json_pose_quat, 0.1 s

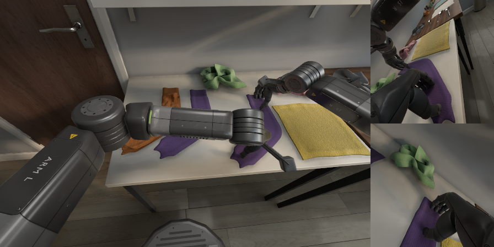R 612 -382 16, 1 0 -100, 100 -7 1, 50, tips 15 14 125, 21 80 125, 4 79 125, -12 80 122, -28 82 109. L 382 -255 16, 0 0 -100, -53 85 0, 50, tips 15 -14 124, 21 -79 126, 4 -79 125, -13 -80 122, -27 -82 109. Base. Head -5 42. Camera 163 -10 467, 61 -6 -79, -9 -100 1
{"right": {"position": [0.612, -0.382, 0.016], "rotation": [0.002, 0.732, 0.681, 0.003], "gripper": 0.050, "thumb": [0.015, 0.014, 0.125], "index": [0.021, 0.080, 0.125], "middle": [0.004, 0.079, 0.125], "ring": [-0.012, 0.080, 0.122], "little": [-0.028, 0.082, 0.109]}, "left": {"position": [0.382, -0.255, 0.016], "rotation": [0.000, -0.274, 0.962, 0.002], "gripper": 0.050, "thumb": [0.015, -0.014, 0.124], "index": [0.021, -0.079, 0.126], "middle": [0.004, -0.079, 0.125], "ring": [-0.013, -0.080, 0.122], "little": [-0.027, -0.082, 0.109]}, "base": [0.000, 0.000, 0.000], "head": [-0.087, 0.732]}

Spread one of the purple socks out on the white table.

{"right": {"position": [0.611, -0.382, 0.011], "rotation": [0.002, 0.732, 0.681, 0.002], "thumb": [0.015, 0.015, 0.125], "middle": [0.004, 0.080, 0.125], "ring": [-0.012, 0.079, 0.122], "little": [-0.028, 0.081, 0.109]}, "left": {"position": [0.382, -0.255, 0.011], "rotation": [0.000, -0.274, 0.962, 0.003], "thumb": [0.015, -0.014, 0.125], "middle": [0.004, -0.078, 0.125]}}
